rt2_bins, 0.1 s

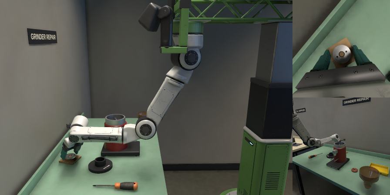R 922 -109 37, 38 -32 -87, -65 -76 0, 71. Base. Camera 541 1062 640, -3 -97 -24, -100 3 0

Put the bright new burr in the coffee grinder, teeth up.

0 128 128 128 128 128 128 171 128 128 128
